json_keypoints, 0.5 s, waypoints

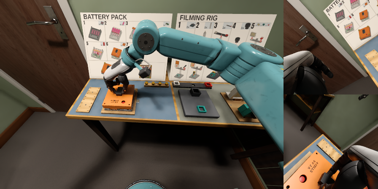R 526 39 60, 0 0 -100, 21 98 0, 9, tips 15 29 124, 15 62 126, 7 45 63. L 479 327 216, 0 0 -100, -100 1 0, 29, tips 15 -16 125, 16 -77 126, 7 -44 74. Base. Head -9 49. Camera 249 -12 342, 65 -10 -75, -16 -99 0
{"right": {"points": [526.9, 39.1, 180.2, 523.4, 25.0, 60.2, 529.5, 53.7, 60.3], "thumb": [15.1, 29.0, 124.4], "index": [15.2, 62.2, 125.5], "middle": [6.9, 44.6, 63.0]}, "left": {"points": [479.8, 327.1, 336.1, 454.8, 327.3, 216.2, 504.0, 327.0, 216.0], "thumb": [15.4, -16.2, 124.6], "index": [15.6, -77.2, 125.7], "middle": [6.7, -43.7, 73.9]}, "base": [0.0, 0.0, 0.000], "head": [-0.156, 0.849]}

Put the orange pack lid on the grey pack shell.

{"right": {"points": [527.0, 39.3, 171.9, 524.5, 29.7, 51.9, 528.7, 49.3, 51.9], "thumb": [17.2, 48.3, 118.5], "index": [18.3, 44.5, 119.3], "middle": [6.8, 44.1, 63.3]}, "left": {"points": [479.8, 327.0, 336.1, 455.0, 327.3, 216.2, 503.8, 327.0, 216.0], "thumb": [15.3, -16.5, 124.6], "index": [15.5, -77.0, 125.7], "middle": [6.7, -43.0, 73.4]}, "head": [-0.157, 0.849]}
